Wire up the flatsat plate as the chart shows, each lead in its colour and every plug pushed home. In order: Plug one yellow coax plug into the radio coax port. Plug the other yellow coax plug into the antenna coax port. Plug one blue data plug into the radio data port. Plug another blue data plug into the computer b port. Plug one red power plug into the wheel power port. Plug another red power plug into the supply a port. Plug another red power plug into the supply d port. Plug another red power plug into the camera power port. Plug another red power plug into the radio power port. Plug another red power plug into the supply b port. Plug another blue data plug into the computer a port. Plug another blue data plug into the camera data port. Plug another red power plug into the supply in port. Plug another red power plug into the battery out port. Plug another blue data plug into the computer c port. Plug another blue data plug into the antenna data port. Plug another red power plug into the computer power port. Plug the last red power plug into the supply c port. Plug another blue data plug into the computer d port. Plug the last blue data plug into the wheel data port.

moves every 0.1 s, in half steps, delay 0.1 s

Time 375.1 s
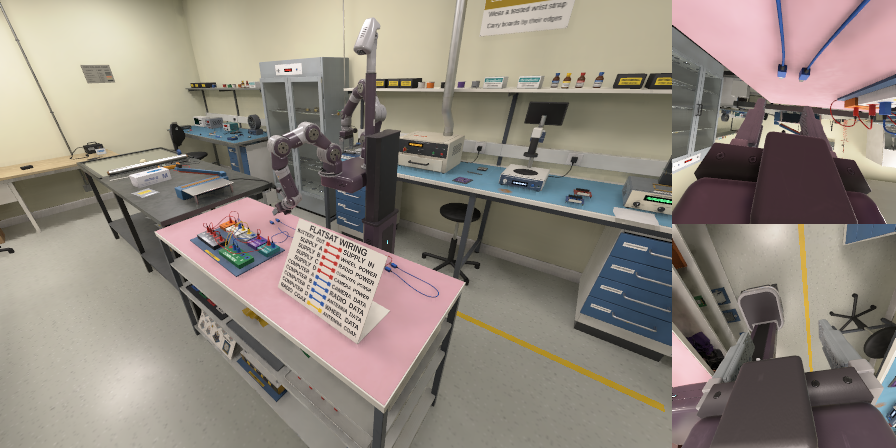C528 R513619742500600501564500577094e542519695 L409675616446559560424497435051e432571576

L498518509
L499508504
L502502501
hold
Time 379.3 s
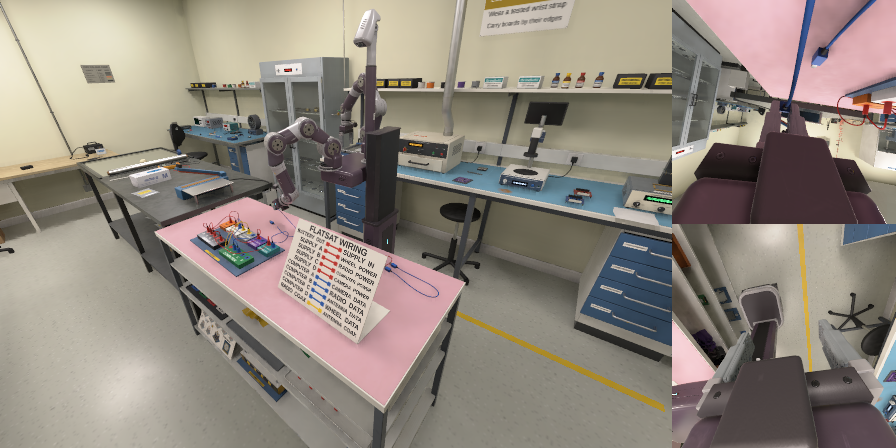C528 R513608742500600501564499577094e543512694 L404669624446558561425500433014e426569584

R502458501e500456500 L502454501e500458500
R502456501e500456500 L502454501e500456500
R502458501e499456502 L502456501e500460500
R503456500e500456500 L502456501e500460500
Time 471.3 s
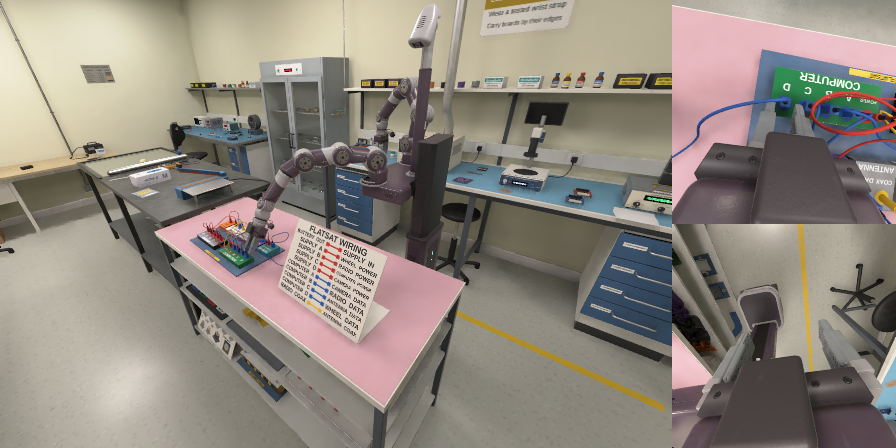C528 R566619698500600501564499577094e595518651 L391677521461582458426500568026e462581555

L533440530
L530442530
L528448526
L521460519
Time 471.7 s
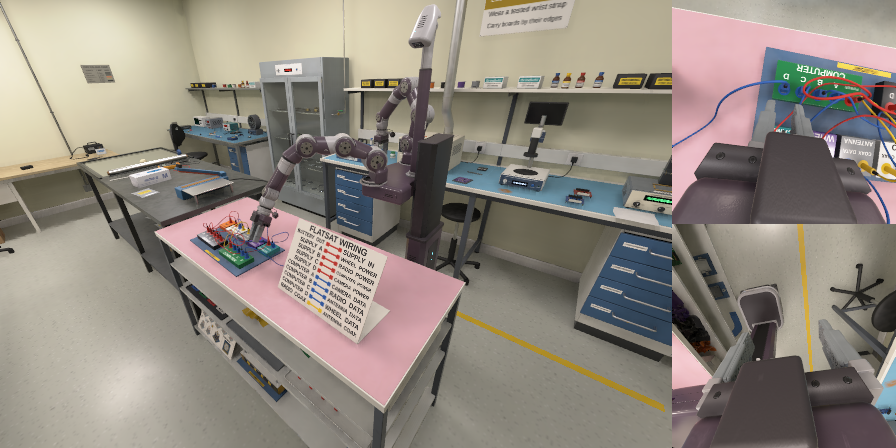C528 R566619698500600501564499577094e595518651 L396665527461582458426500568026e465567559

L516474512
L509486504
L504494501
hold
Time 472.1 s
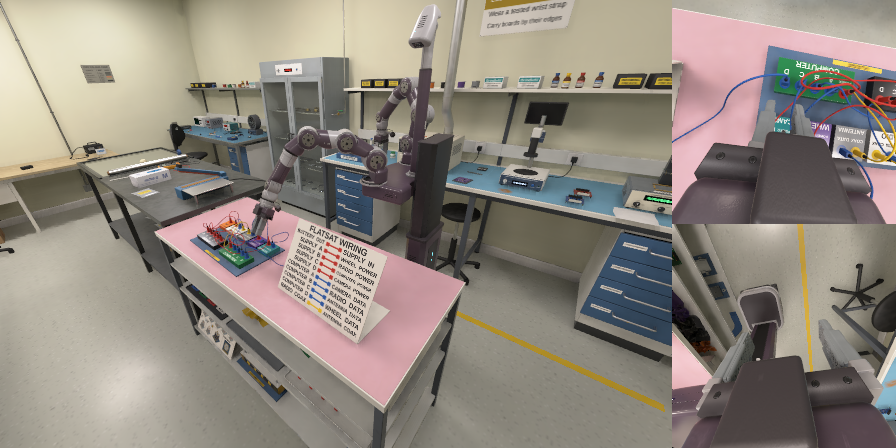C528 R566619698500600501564499577094e595518651 L399659530461582458426500568026e467560560

hold
B501500500
B507498500
B518494500
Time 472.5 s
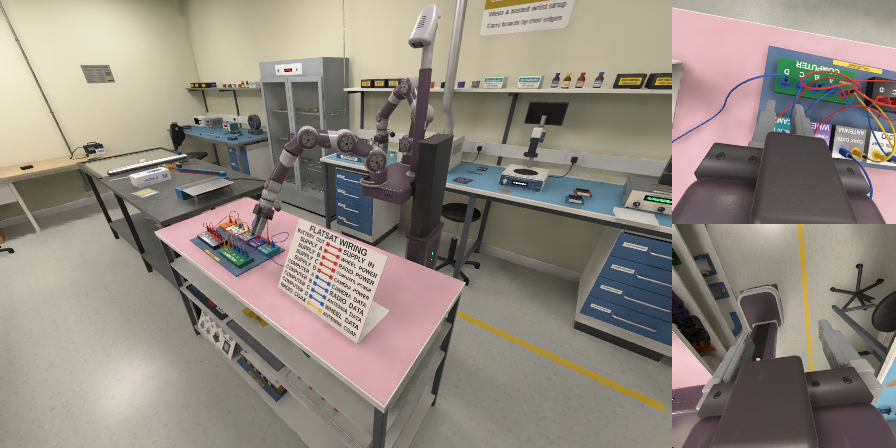C528 R566619698500600501564499577094e595518651 L399659530461582458426500567026e467560560

B532490500
B543487500
B552484501
B558483501
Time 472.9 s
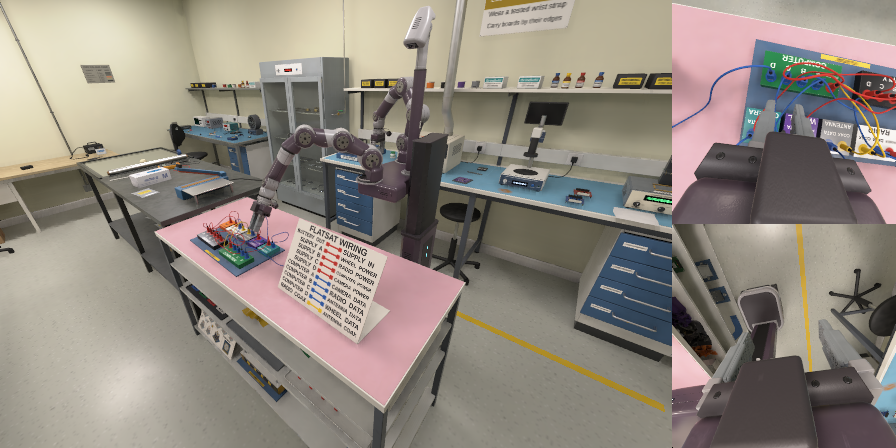C528 R560619708500600501564499577094e588518662 L393659540461582458426499567026e460560571

B560482500
B558482500
B553484501
B546486501
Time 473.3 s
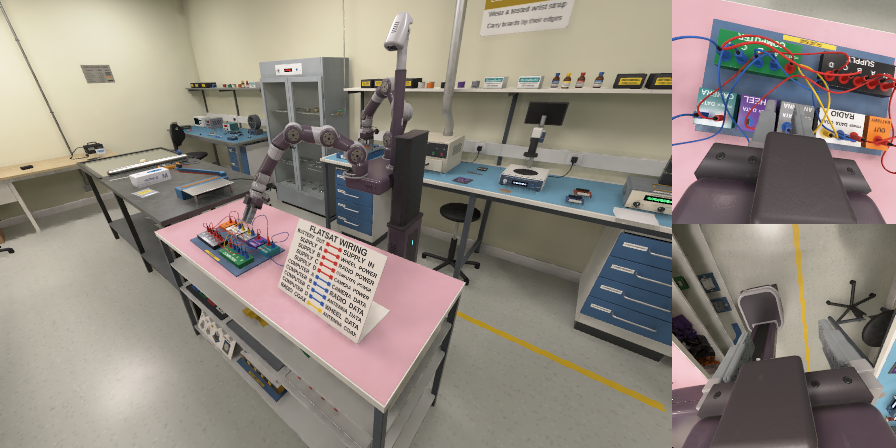C528 R545619731500600501564499577094e574518683 L378660563462582458426500567026e446560593

B536489500
B523493500
B510497500
hold
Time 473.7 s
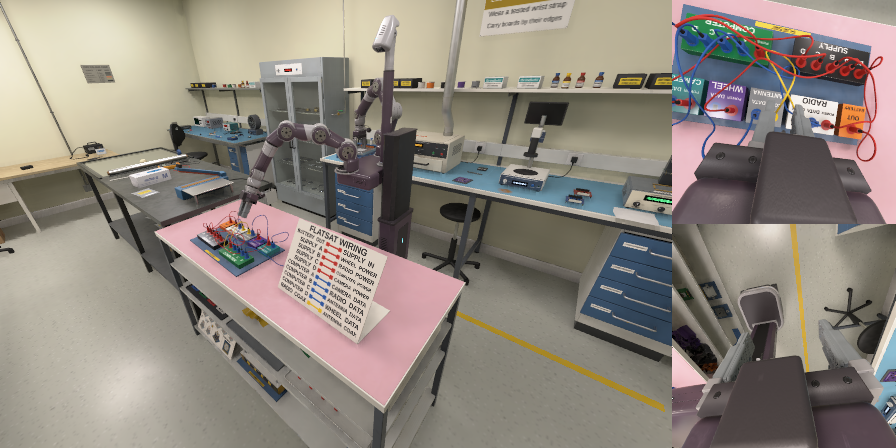C528 R536619745500600500564500577094e565518697 L369659577462582457426500567026e437560606

L506498495
hold
hold
hold
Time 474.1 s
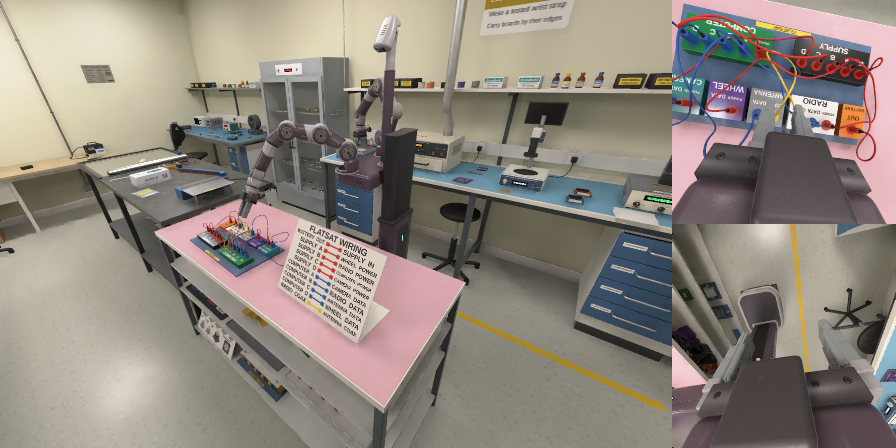C528 R536618744500600501564499577094e565518697 L370659576462582458426500567026e437560607

hold
hold
hold
hold
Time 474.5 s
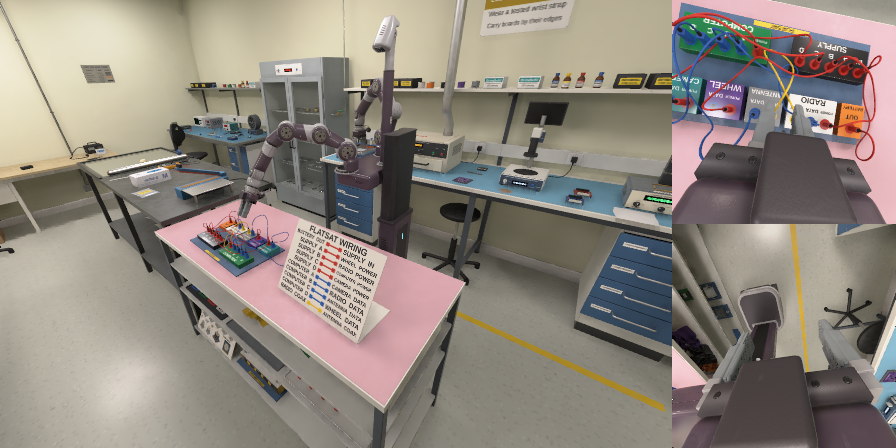C528 R536619745500600500564499577094e564518698 L369660577462582458426500567026e437560607

hold
L513498503502492501526
L527498501504482501500
L548498499508466503500
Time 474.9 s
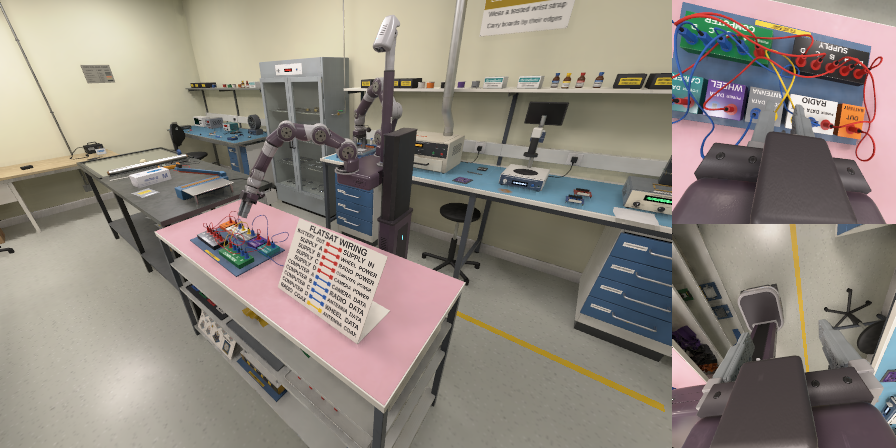C528 R536619745500600501564499577094e564518698 L370660576462582457424499566040e437560607

L568500500509454505500
L581502499511446506500
L586504500508440506500
L586504500505440506500
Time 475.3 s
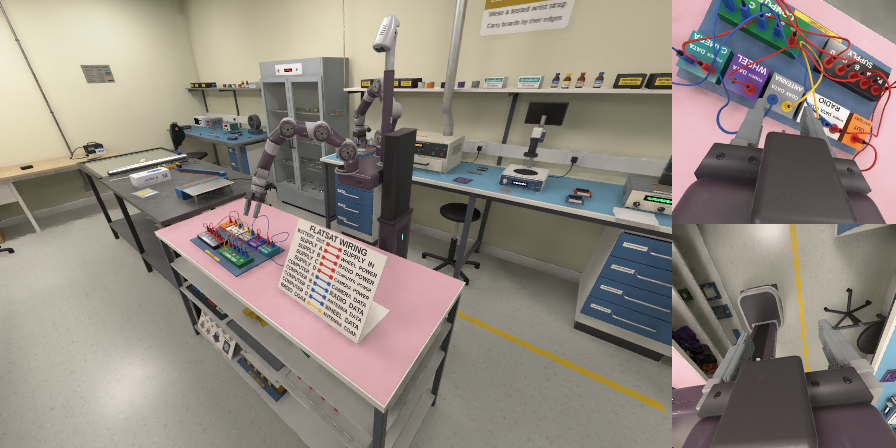C528 R536619745500600501564499577094e564518698 L383660576473584453408493540052e439556608

L586504500502440507500
L587502499500440507500
L587502499497440508500
L585502492493440510500
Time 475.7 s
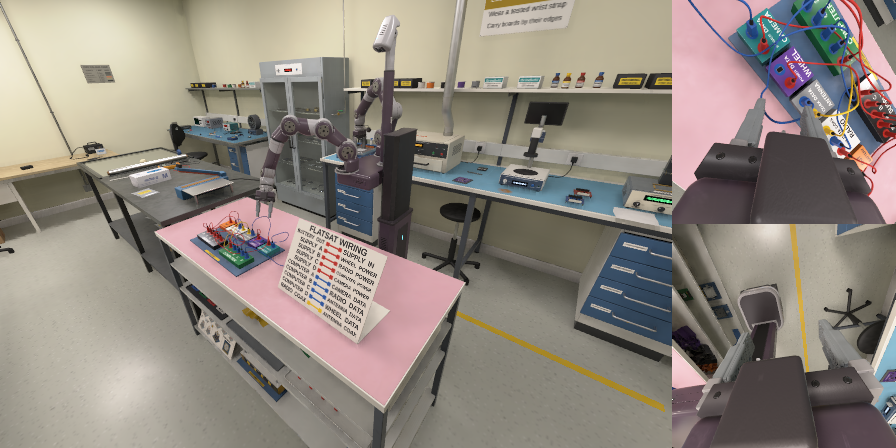C528 R536619745500600501564499577094e564518698 L400662576490585448401486497052e442554610

L583504483490438513500
L579504473487434513500
L576504463486432515500
L575504459482430517500
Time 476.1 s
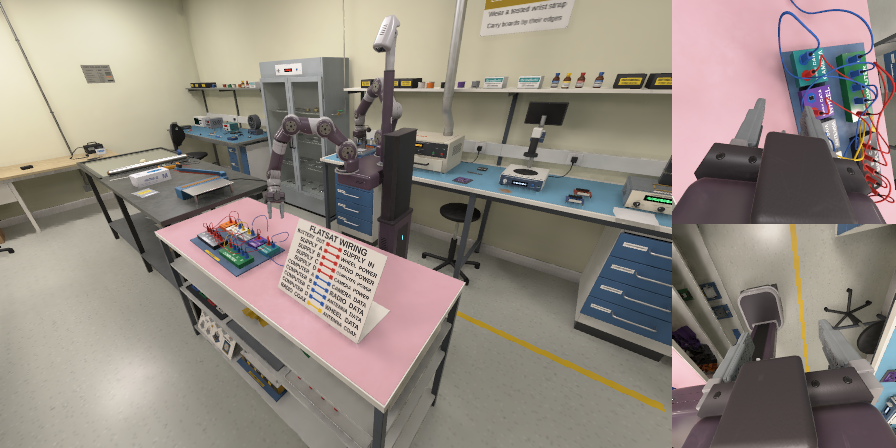C528 R536619745500600501564499577094e564518698 L417663573508582443414476455052e443554609

L575504459479432517500
L573504461477432517500
L575504462474432518500
L575504462472432516500
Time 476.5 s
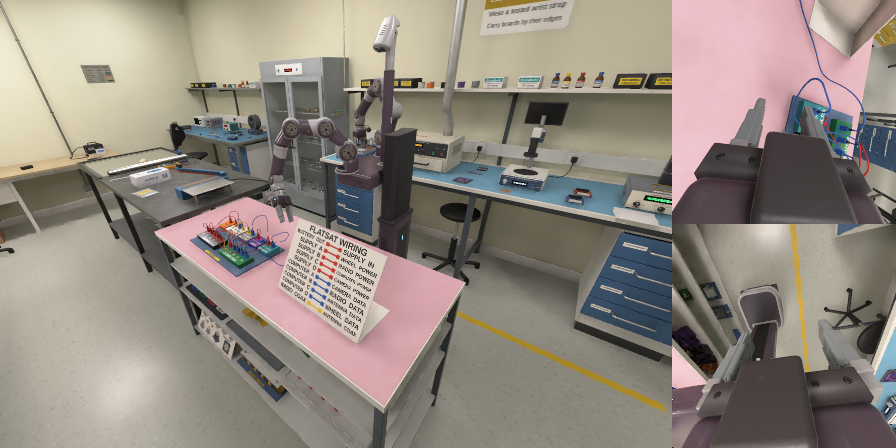C528 R536619745500600501564499577094e564518698 L432664564527576441450459424052e443557604

L572504462469432517500
L572504462467432517500
L574504463464434518500
L572504465461434515500
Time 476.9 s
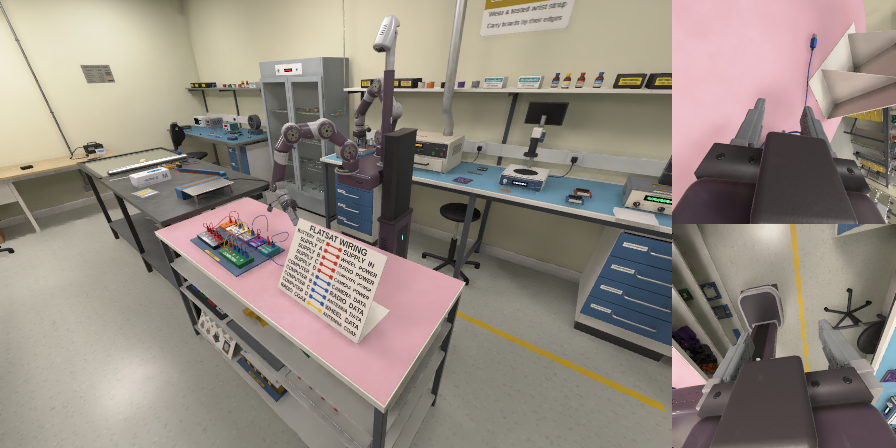C528 R536619745500600501564500577094e564518698 L447666555547569445498438421052e444562596

L572502465459434514500
L572504465456434514500
L571504466453434515500
L571504466452436513500
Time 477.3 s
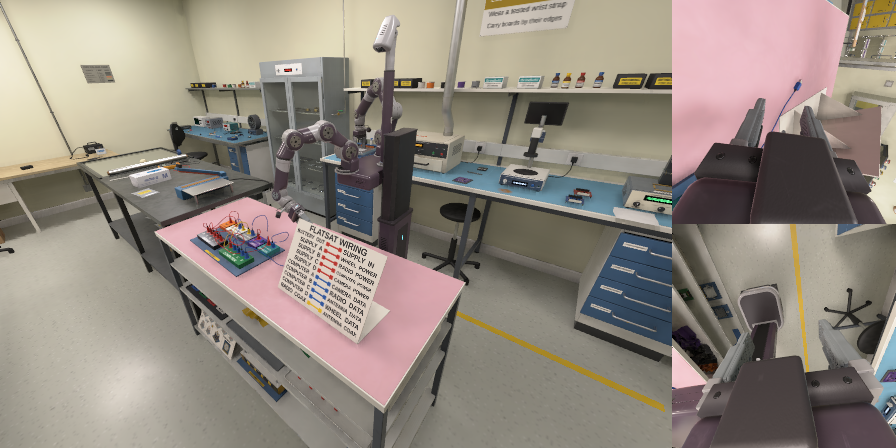C528 R536619745500600501564500577094e564518698 L462667547565560454539421452052e447568585

L568504467450436512500
L567504466449434511500
L561504464445434509500
L547506455440436512500
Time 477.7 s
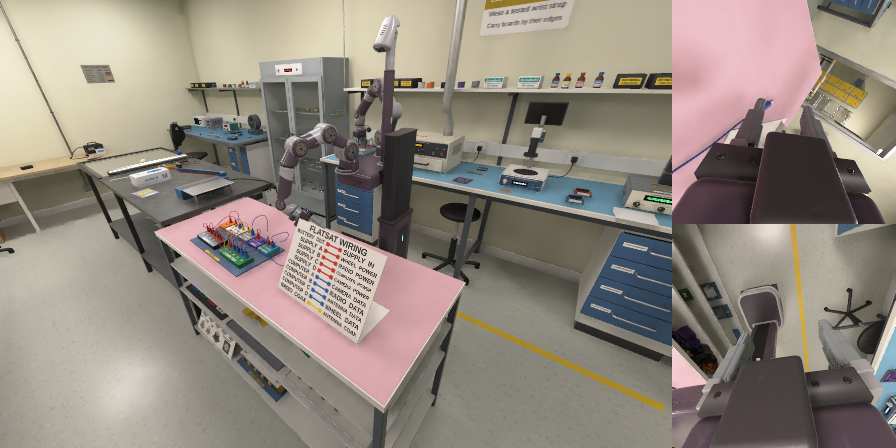C528 R536619745500600501564500577094e564518698 L477668540579554470558418506052e452574574

L534508446435438516500
L523508437432440516500
L516508434431440515500
L512508431431440515500
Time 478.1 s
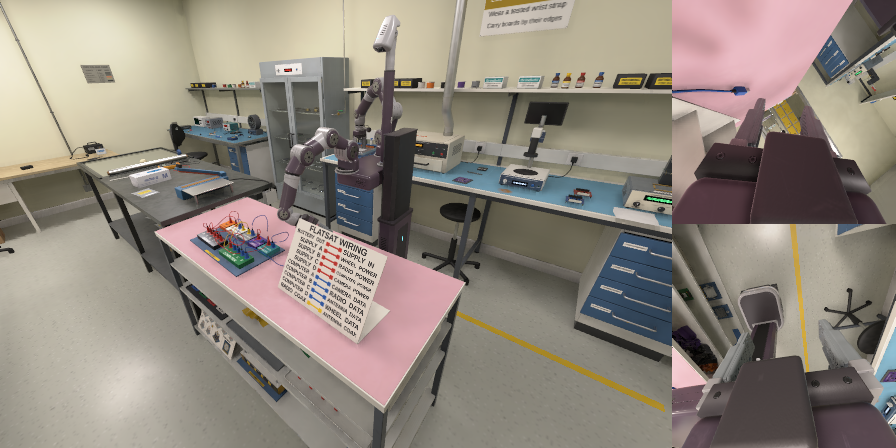C528 R536619745500600501564500577094e564518698 L485670528584552485548441566052e460581563

L511510430431442515500
L514516440439452511500
L515524451451462508500
L515528471471478505500
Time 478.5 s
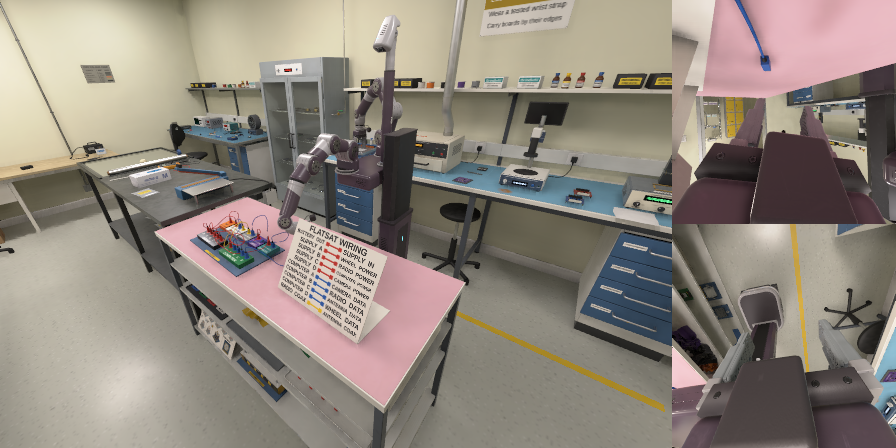C528 R536619744500600501564500577094e564518698 L488672514583556495515486598052e466590555

L513528487486492505500
L507518498
L504508501
hold
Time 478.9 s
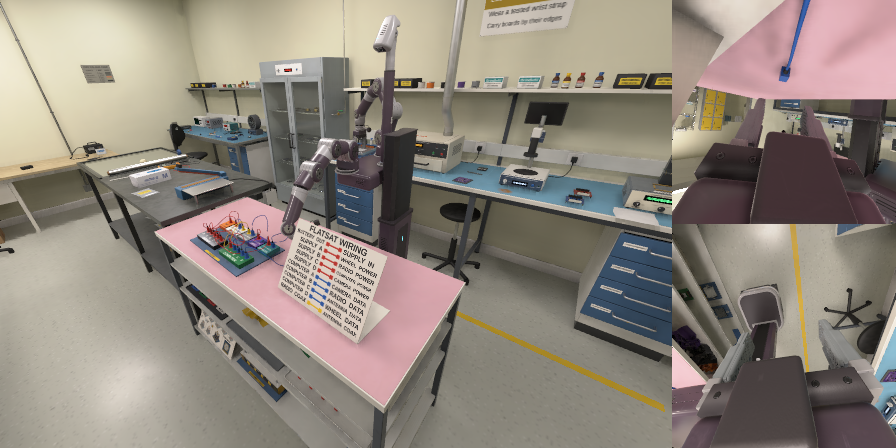C528 R536619744500600501564499577094e564518698 L490678510582558497504500600052e469596552

L500500500498500499500
hold
L500498503500500500500
hold
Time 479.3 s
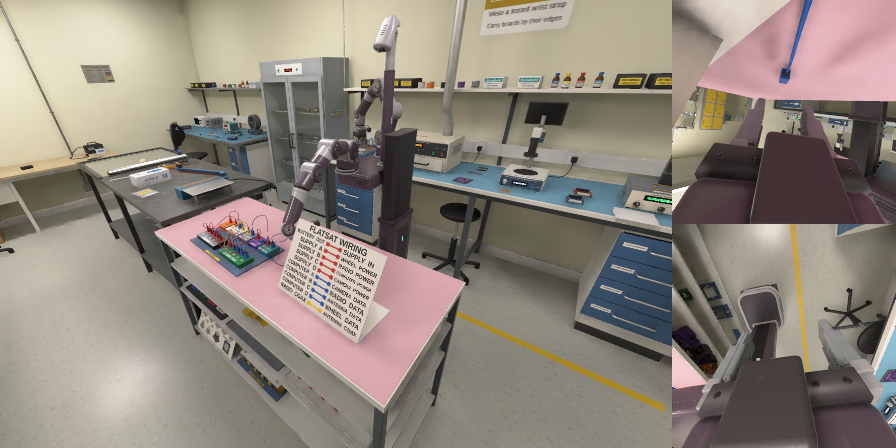C528 R536619745500600501564499577094e564518698 L491679510582557496504500600052e469597553

hold
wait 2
L499498502
L498498503
hold
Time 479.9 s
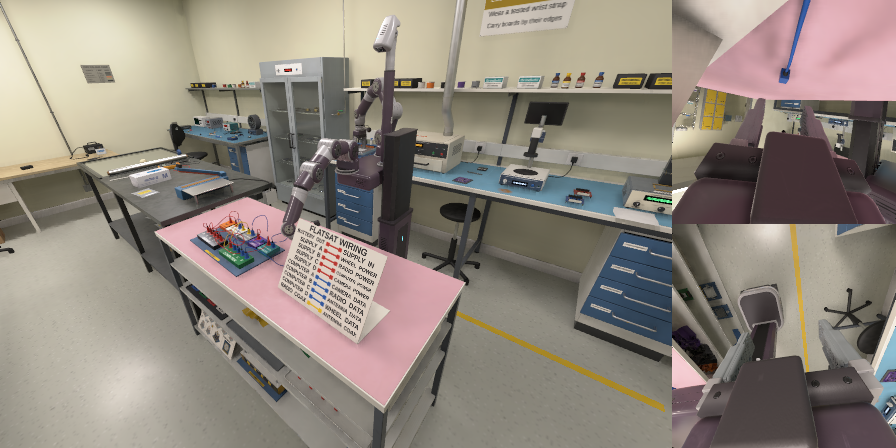C528 R536619745500600501564499577094e564518698 L490679510582557496504500600052e469596553

hold
hold
L507510498500502500474
L512524497500506500500
